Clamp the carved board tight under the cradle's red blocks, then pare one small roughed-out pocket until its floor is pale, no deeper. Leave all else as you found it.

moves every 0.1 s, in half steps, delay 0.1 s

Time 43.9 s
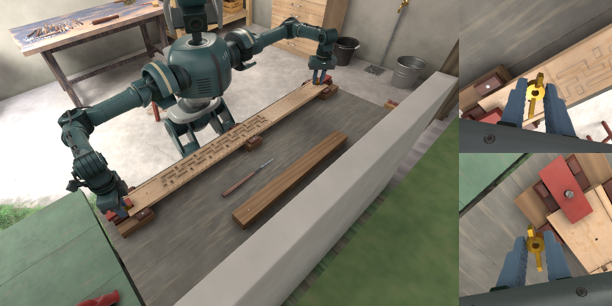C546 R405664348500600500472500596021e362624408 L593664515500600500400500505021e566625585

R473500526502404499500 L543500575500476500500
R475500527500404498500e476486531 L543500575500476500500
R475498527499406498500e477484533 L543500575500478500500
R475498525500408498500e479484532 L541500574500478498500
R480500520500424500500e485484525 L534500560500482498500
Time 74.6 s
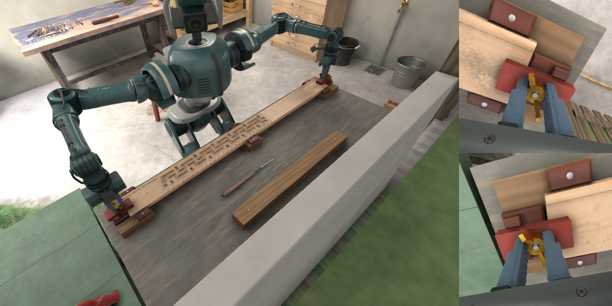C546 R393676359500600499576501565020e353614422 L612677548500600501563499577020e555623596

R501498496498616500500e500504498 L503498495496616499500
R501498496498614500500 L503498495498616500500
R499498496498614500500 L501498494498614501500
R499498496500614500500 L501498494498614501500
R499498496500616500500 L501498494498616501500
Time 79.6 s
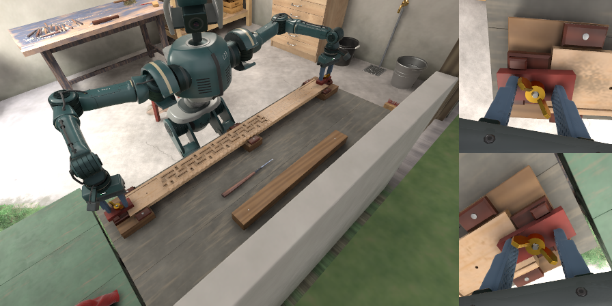C546 R393676358500600499407500462040e353615422 L613677548500600500415500447037e555623596

R500500500500500500464 L500500500500500500467
R498500500
hold
hold
hold
R500500500500548500500e500506498 L500500498500548500500
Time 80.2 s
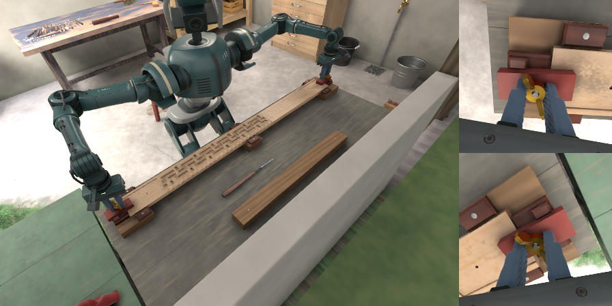C546 R393676358500600498408500462021e353615422 L613677548500600500415500447021e555623596

R500500500500594500500 L500500498498594500500
R500500500500612500500 L500500498498612500500
R500500500500614500500 L500500498498614500500
R500500500500616500500 L500500498498616501500
R500500500500614500500 L500500498498616501500
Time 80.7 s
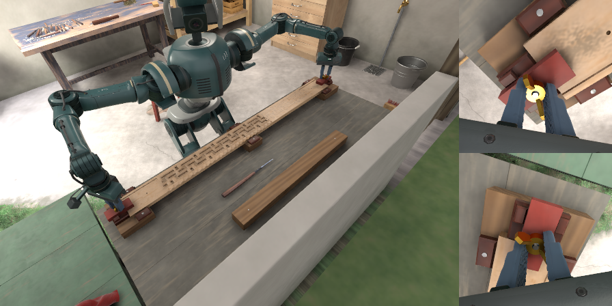C546 R393676358500600498406501534021e353615422 L612677548501600500401501517021e555623596

R500500500500614500500 L500500498498616500500
R502500500500616500500 L502500499498616500500
R502500499500614500500e500504500 L502500499498614500500e504506501
R502500499500614500500 L502500499498614500500
R502500499500614500500 L502500499500616500500
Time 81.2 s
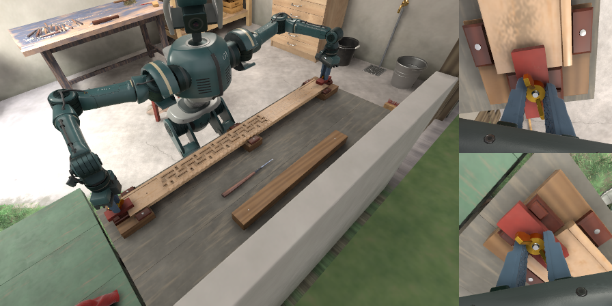C546 R393676359500600498483502598021e353614422 L612677548501600500465500594021e555623596

R500500498500614500500 L503500497500616500500
R500500498500614500500 L503500497498616500500
R501500496500616500500 L503500497498616500500
R501500496500616500500 L501500496498616500500e502508500
R501500496500614500500e500502498 L501500496498614500500
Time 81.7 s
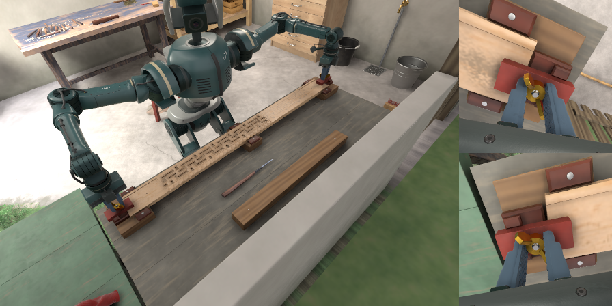C546 R393676359500600499582501557021e353614422 L612677548501600500571499570021e555622596

R501500496498616500500 L501500496498616501500
R501500496498616500500 L501500496500616502500
R499500496498614500500 L501500496500616502500
R499500496500614500500 L501500496498616501500
R499500496500616500500 L501500496498616501500
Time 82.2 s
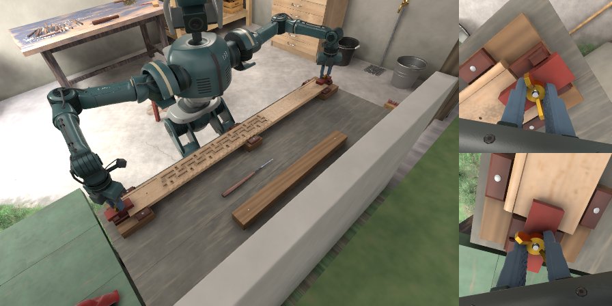C546 R393676359500600499591499458021e353613422 L613677548501600500597500474021e555623596

R499500496500616502500e500500500 L501500496498614500500
R499500498500616502500 L500500498498616500500
R500500500500482500500 L500500500500482500500
hold
hold
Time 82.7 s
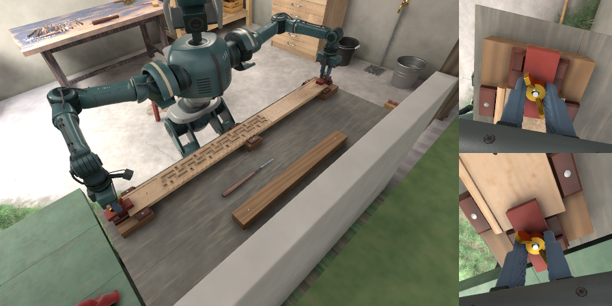C546 R393676359500600499559499419021e353613422 L612677548501600500572499431021e555623596

hold
hold
R500500500500540500500
R500500500500580500500
R500500500500600500500
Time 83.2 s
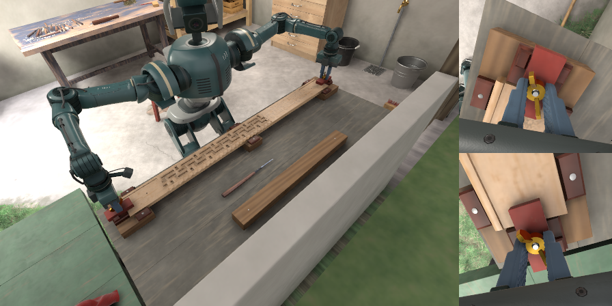C546 R393676359500600499550499414021e353612422 L612677548500600500577499437020e555622596

R500500500502596500500
R500500500500474500500
hold
hold
hold
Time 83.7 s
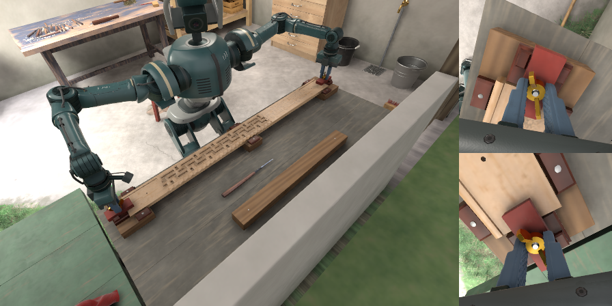C546 R393676359500600498539498408020e354612422 L612677548500600500577499437020e555622596

hold
R500500500500518500500 L500500500500518500500
R500500500500532500500 L500500500500534500500
R500500500500540500500 L500500500500544500500
R500500500500540500500 L500500500500544500500
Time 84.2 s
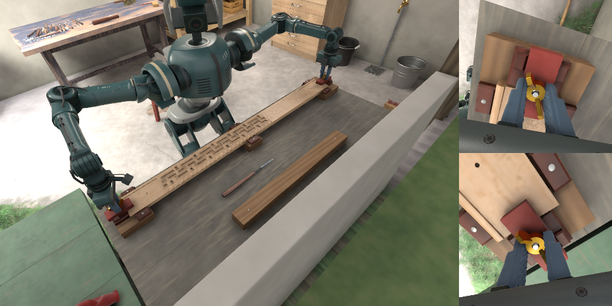C546 R393676359500600498526498403021e354612422 L613677548501600500567499426021e555622596

R500500500500540500500 L500500500500544500500
R500500500500542500500 L500500500500544500500
R500500500500548500500 L500500500500550500500
R500500500500550500500 L500500500500550502500
R500500500500538500500 L500500500500536502500
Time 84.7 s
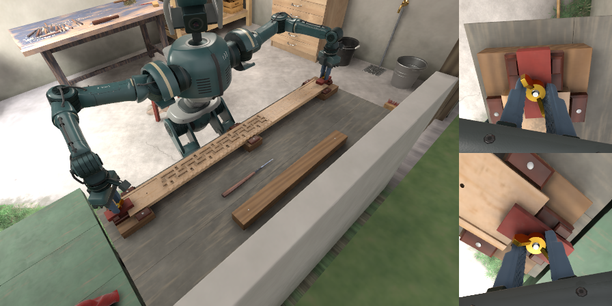C546 R393676359500600498501498400025e354611422 L612677548501600500542499409022e555622596

hold
L498500500500516500500
hold
hold
L499500498500526502500
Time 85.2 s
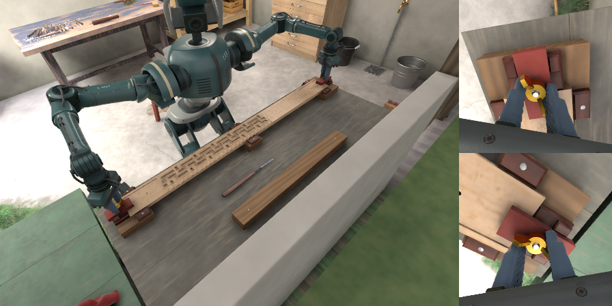C546 R393676359500600498491498400026e354611422 L613677548501600500532499405023e554622596

L499500498500538502500
L500500500500534500500
hold
hold
R500500500500504500500 L500500500500506502500
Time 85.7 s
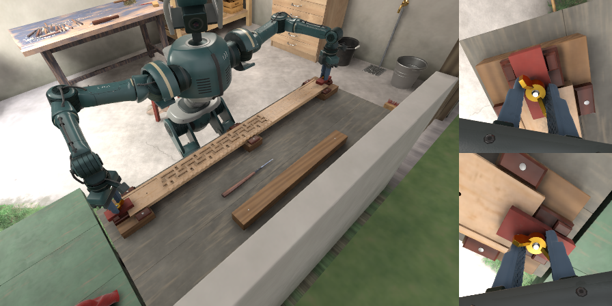C546 R393676359500600498490498400026e354611422 L613677548501600499521499402025e555622596

R500500500500496500537 L500500500500498502538
R500500500500496500500 L500500500500496500500
hold
L500500500
hold
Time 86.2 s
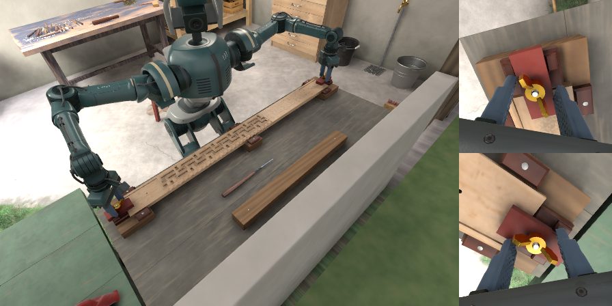C546 R393676359500600498493498400054e354611422 L612677548501600500524499403051e555622596

hold
hold
hold
R500494500 L500474500
R500486500 L500446500500498500500
R498478500 L497430497500488500500
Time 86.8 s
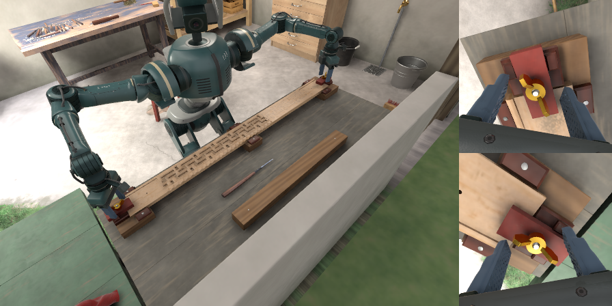C546 R393675359500600498493498400063e354611422 L612675548501600500523500403063e555622596

R500476500 L493432494501474502500e510508492
R500474498 L490456491501448502500e508508494
R500474498 L488482489502424500500e502504499
R500472500 L485496488502412500500
R500474500 L485498486502410500500
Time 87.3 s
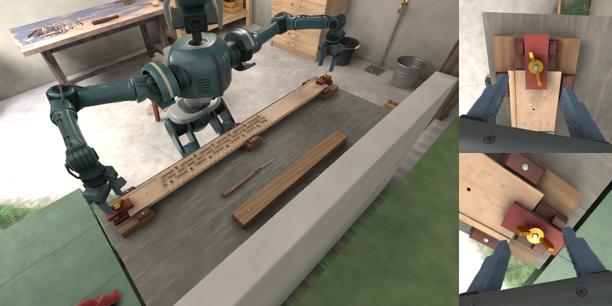C546 R393669359500600498493498400063e353610423 L610662546500600500556500417063e556623595

R500474500 L485500486502410500500
R500474500 L485500486500410500500
R505476503502496500500 L483500485500410500500
R510482509502492499500 L483498487502410500500
R515490512502486499500 L483498485502410500500e502504499
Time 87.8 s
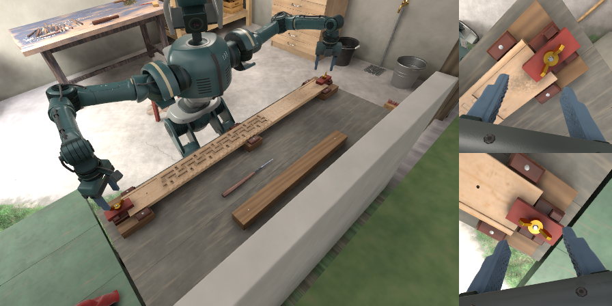C546 R393662359500600499494499400063e354610423 L606661542500600500599500484063e556622595

R518494517502484500500 L485498486502410500500e500506502
R520498518502482500500e499508498 L485500486500410500500e499502498
R520500518502482500500 L485500486500410500500
R520500518502482500500 L483500487502410500500
R520498518500482500500 L483498487502410500500
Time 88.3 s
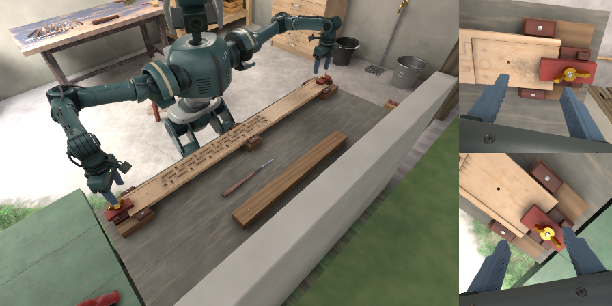C546 R398661363500600500508500400063e353611422 L602661539500600500579500562063e556622595

R520500518500482498500 L485498486500410498500
R518500517500482498500 L485500486500410498500
R518500517500484500500 L485500486500408498500e502504499
R520498518500484500500 L483498485500408500500
R521498516500482500500 L483498485500410500500
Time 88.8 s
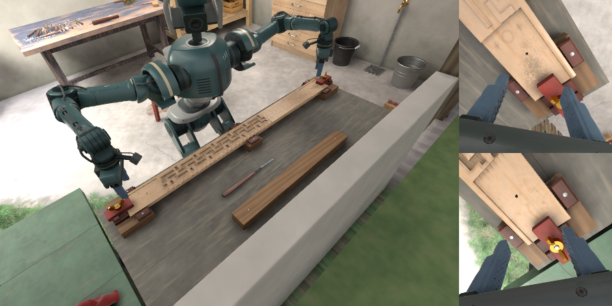C546 R403661368500600501524501403063e353611423 L598661535501600500508500600063e556622595

R521498516500482500500 L483500487500410500500
R520500518500482500500 L485500486500410500500
R518500517500484498500 L485498488500414500500
R517500515500486498500 L488498489500428500500
R512500509500490500500 L492500492500446500500
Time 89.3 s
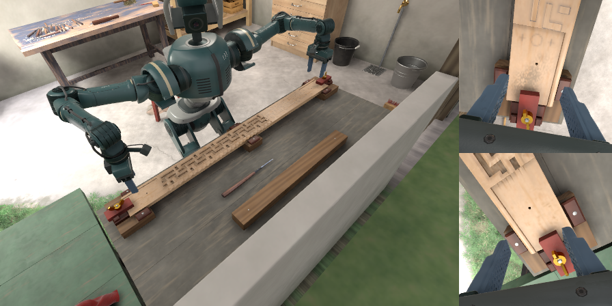C546 R409660372500600500539500408063e354612422 L594660531501600500433501575063e556621595

R507500506500494500500 L495500495500472500500
hold
hold
L500500500500500500500
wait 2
R500496500 L500496500
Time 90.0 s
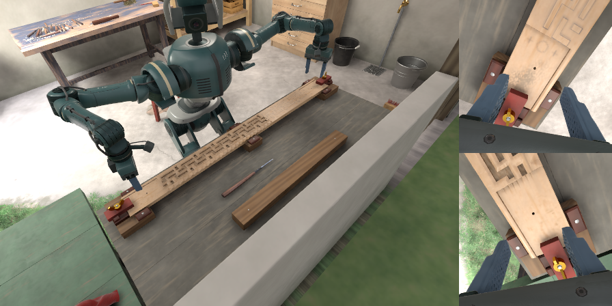C546 R410660374500600501544500410063e354612422 L592660530501600500417501556063e557621594

R500488500e500490498 L500488500e502494499
R500476498e500476498 L500476500e502480499
R500464500e500460500 L500464500e500462500
R500454500e500456500 L500454502e500456500
R500444500e500456500 L500442502e502454499
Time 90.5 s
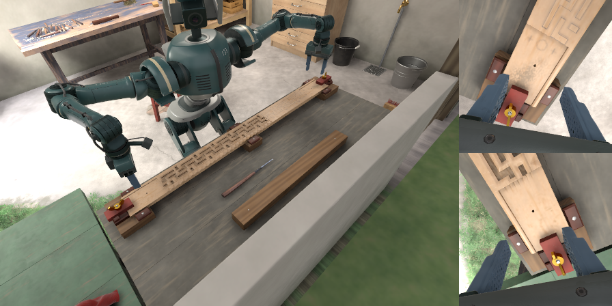C546 R410655373500600501544500410063e354608421 L592655530501600500417501556063e557617594

R500448500e500458498 L500448500e502456499
R500452500e500456500 L500454500e502456499
R500456500e500454500 L500458500e500454498
R500454500e500454500 L500454500e500454498
R500456500e500454500 L500454500e500454498
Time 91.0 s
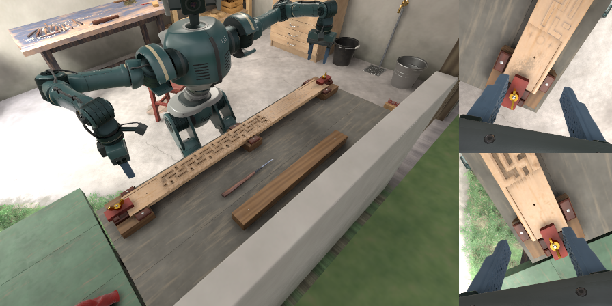C546 R410643374500600501544500410063e354596421 L592643530501600500417501556063e557605594

R500456500e500454500 L500454500e500454498
R500456500e500454500 L500456500e500454500
R500454500e500454500 L500456500e500454500
R500456500e500454500 L500456500e500454500
R500458500e500454500 L500458500e500454500
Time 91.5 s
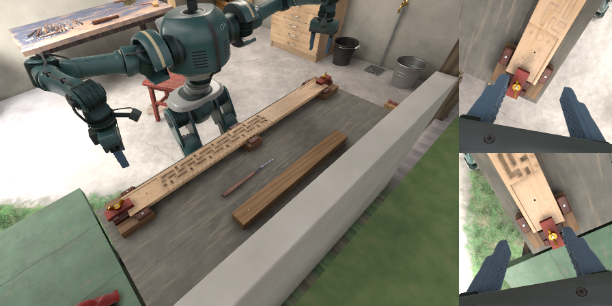C546 R410631374500600501544500410063e354584421 L592631530501600500417501556063e557593594

R500464500e500452502 L500466500e498452501
R500476500e500464502 L500478500e498464501
L500490500
hold
hold
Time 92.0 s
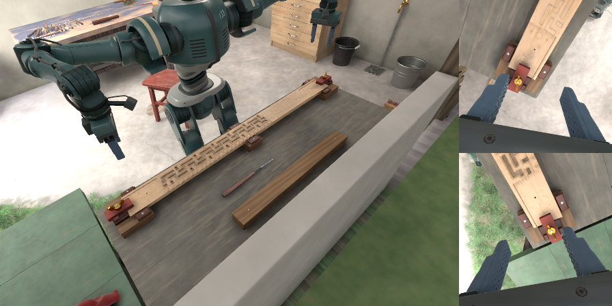C546 R410622374500600500544500410063e354574422 L592622530501600500417501556063e557584594

hold
hold
B499499500
B498495500
L500498500 B496489500
B493483500
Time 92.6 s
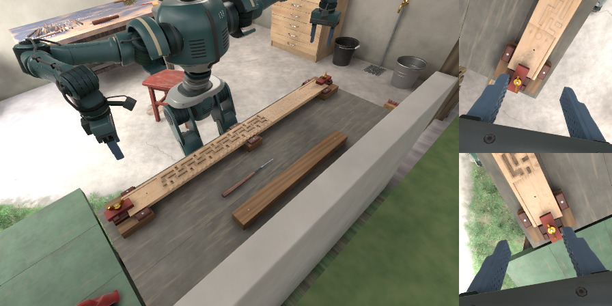C546 R409622373500600500544500410063e353574421 L591622530501600500417501556063e556584594

B490478500
B488474500
B487470501
B486467501
B484465500
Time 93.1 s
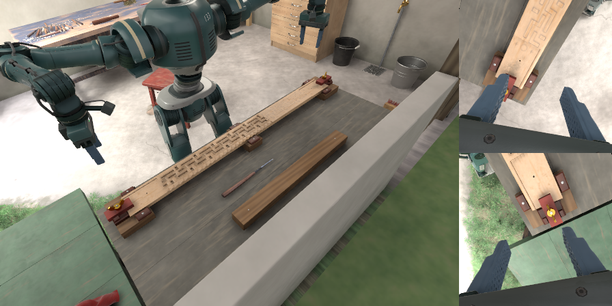C546 R396622369500600500544500410063e341574417 L577622526501600500417501556063e544584590

B484464500
B484463500
B484463501
B484465500
B486468500
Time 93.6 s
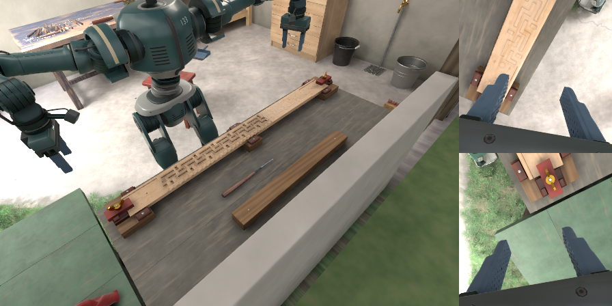C546 R375622363500600501544500410063e320574411 L557622520501600500417501556063e523584584

B488471500
B489474501
B491479500
B493485500
B495490500
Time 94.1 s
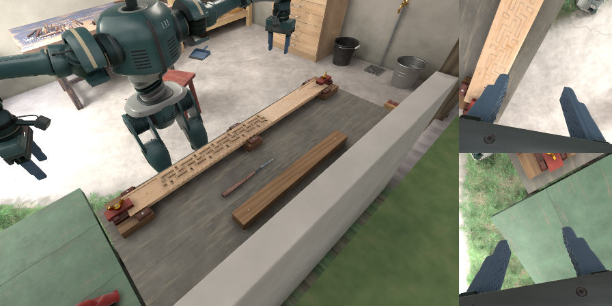C546 R361622358501600501544500410063e305574406 L542622515501600500417501556063e508584580

hold
hold
hold
hold
hold
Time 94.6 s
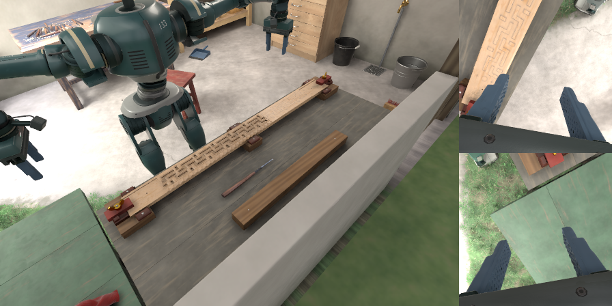C546 R359622358500600500544500410063e302574406 L541622515501600500417501556063e505584579

hold
L491508477500502500500
L479516451500502500497
L469522428500504500500
L464524414500506500500
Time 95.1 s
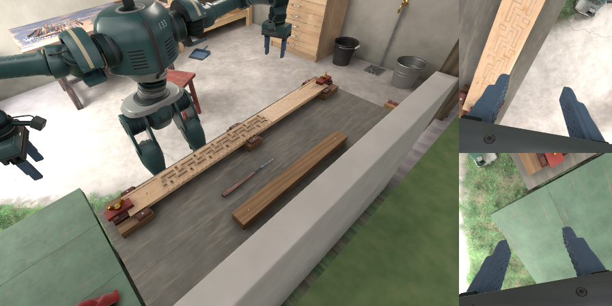C546 R359622358500600500544500410063e302574406 L538624508501600500417501556060e508584577

L462528406500506500500
L462530406500506500500
L460530405500506500500
L460528407500506500496
L460528405500506500500
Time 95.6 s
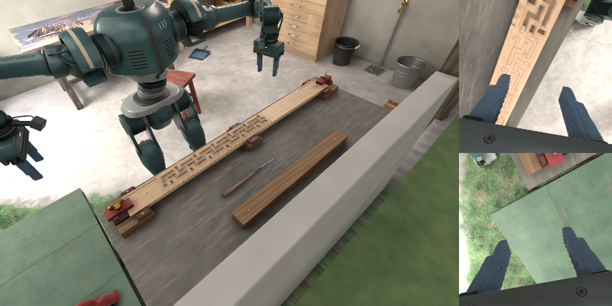C546 R359622358500600500544500410063e302574406 L528632483501600500421501561060e521589559

L462528406500504500500e536522408
L462528408500504500500e529518404
L462528408498506500500
L462528406498506500500
L462528406500506500496
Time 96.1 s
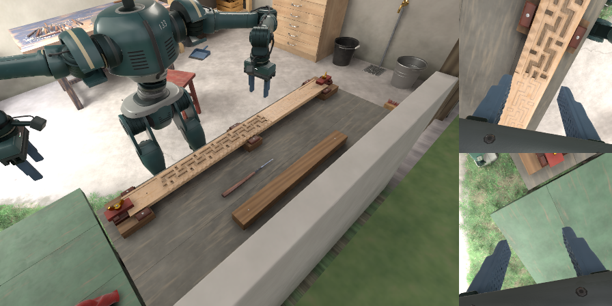C546 R359622358500600500544500410063e302574406 L518639458500600500424500565056e530596534

L462528408500506500500
L462528408500506500496
L462528408498506500500
L462530408498506500500e479512406
L462528406498506500500e474508409
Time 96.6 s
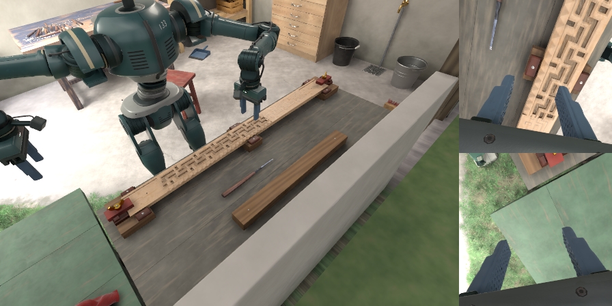C546 R359622358500600500544500410063e302574406 L508646436500600500427500568051e529602507

L462528406498506500497e466510407
L460528405500506500500e459510409
L460528405500504500500
L462526406498504500500
L462528406498506500500
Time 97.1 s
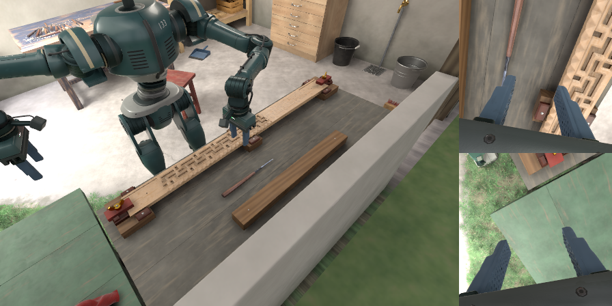C546 R359622358500600500544500410063e302574406 L497655408500600501431499572048e520604482

L462528406498506500500
L463528410498506500497
L469522426
L479516445498504501500
L491506471
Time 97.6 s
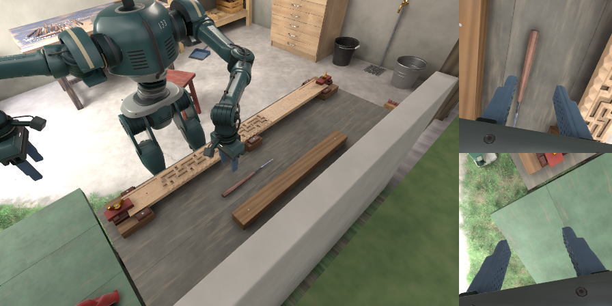C546 R359622358500600500544500410063e302574406 L488661387500600501434500575045e501605461

hold
L500500498
hold
L500500500
L502504500
L502524500
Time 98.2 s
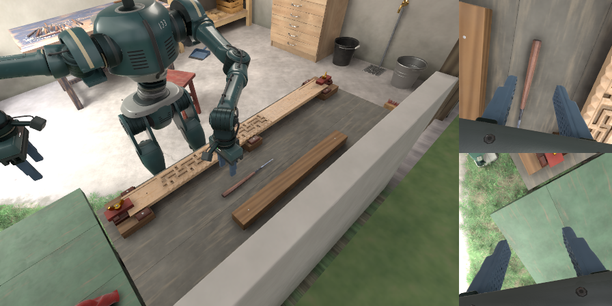C546 R359622358500600501544500410063e302574406 L487662384500600500435500576045e497605458

L502550499
L502576499e482528497
L504590499e476532496
L502582500e474532495
L502566500
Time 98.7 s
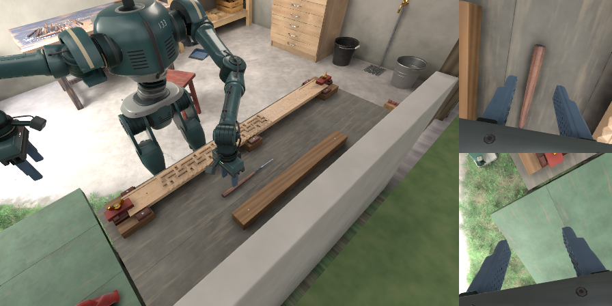C546 R359622358500600500544500410063e302574406 L488679384500600500435500576045e494611457

L500550498
L502544500
L500532500
L500524500
L499512498
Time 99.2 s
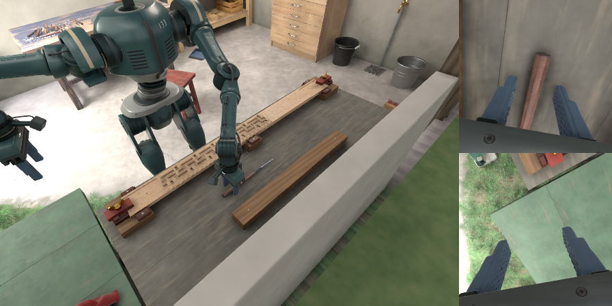C546 R359622358500600501544500410063e302574406 L488690384500600500435500576045e487616456

L500504500
hold
L502500500500498500460
L500500500500498500460
L500500500500500500460
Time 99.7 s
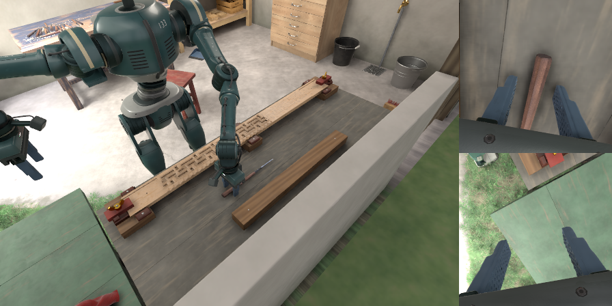C546 R359622358500600501544500410063e302574406 L488692384500600500434500575040e486617456

L500500500500500500465
hold
hold
hold
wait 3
R516504504498494493500 L500478500
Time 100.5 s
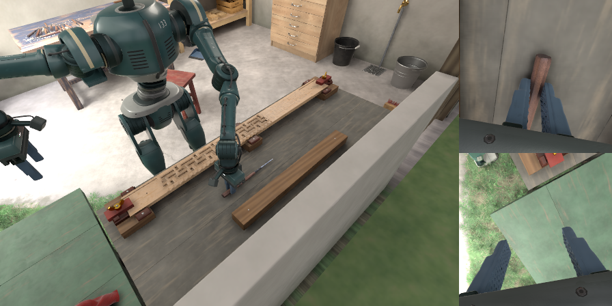C546 R359622358500600501544500410063e302574406 L488692384500600500434500575015e486617456

R534510511496488484500 L500456500
R551514517495484478500 L499434504
R561516522494480474497 L497424505500502500500
R565518521493478471500 L493430513500510500500e541468510
R565518521493478469500 L487444519502518500500
